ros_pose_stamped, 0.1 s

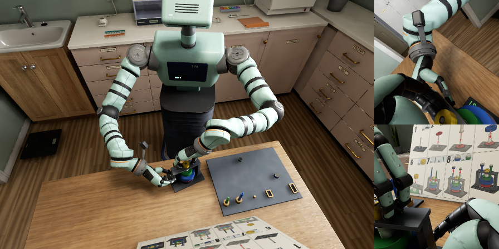R 607 -28 61, -37 73 -57, 89 46 0, 5, tips 14 27 103, 14 51 105, 5 38 53. L 581 22 116, 0 0 -100, -33 94 0, 32, tips 13 -17 104, 20 -62 106, 5 -62 105. Base. Camera 939 42 772, -64 -3 -77, -6 100 1
right_pose: {position: {x: 0.6075, y: -0.0282, z: 0.0608}, orientation: {x: -0.463, y: -0.756, z: -0.242, w: 0.394}}
right_gripper: {position: 0.0045}
right_thumb: {thumb_x: 0.0143, thumb_y: 0.0273, thumb_z: 0.1035}
right_index: {index_x: 0.0135, index_y: 0.0509, index_z: 0.1048}
right_middle: {middle_x: 0.0054, middle_y: 0.0378, middle_z: 0.0531}
left_pose: {position: {x: 0.5806, y: 0.0218, z: 0.1158}, orientation: {x: 0.168, y: -0.986, z: 0.002, w: 0.000}}
left_gripper: {position: 0.0324}
left_thumb: {thumb_x: 0.0127, thumb_y: -0.0166, thumb_z: 0.1042}
left_index: {index_x: 0.0201, index_y: -0.0615, index_z: 0.1055}
left_middle: {middle_x: 0.0052, middle_y: -0.0616, middle_z: 0.1050}
base: {forward: 0.0000, left: 0.0000, turn_left: 0.000}

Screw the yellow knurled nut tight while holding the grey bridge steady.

right_pose: {position: {x: 0.6075, y: -0.0281, z: 0.0556}, orientation: {x: -0.465, y: -0.756, z: -0.239, w: 0.394}}
right_gripper: {position: 0.0000}
right_thumb: {thumb_x: 0.0154, thumb_y: 0.0593, thumb_z: 0.0865}
right_index: {index_x: 0.0199, index_y: 0.0195, index_z: 0.0860}
right_middle: {middle_x: 0.0054, middle_y: 0.0379, middle_z: 0.0531}
left_pose: {position: {x: 0.5817, y: 0.0220, z: 0.1154}, orientation: {x: 0.168, y: -0.986, z: 0.002, w: 0.000}}
left_gripper: {position: 0.0292}
left_thumb: {thumb_x: 0.0128, thumb_y: -0.0186, thumb_z: 0.1042}
left_index: {index_x: 0.0201, index_y: -0.0575, index_z: 0.1055}
left_middle: {middle_x: 0.0052, middle_y: -0.0596, middle_z: 0.1050}
